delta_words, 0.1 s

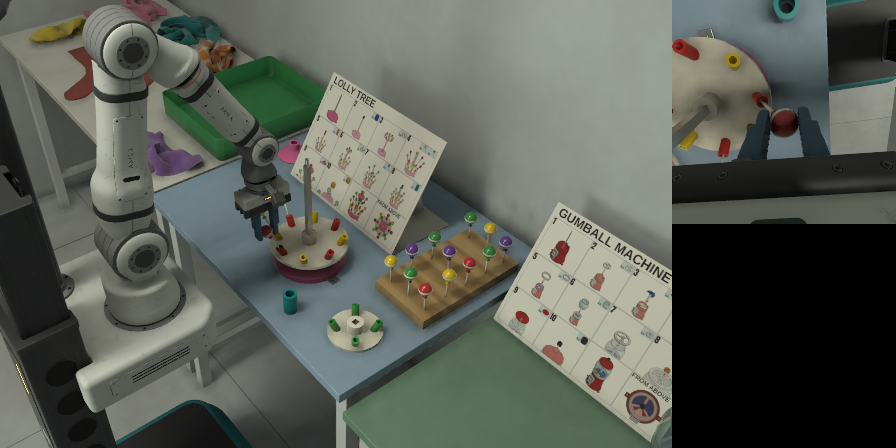R -152 1047 1245, 2 100 0, -83 2 -56, 28. Base. Camera 1191, 0 64 77, 100 0 0

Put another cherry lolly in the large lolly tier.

R right 2 down 5 away 1 tipaway 0 close 6
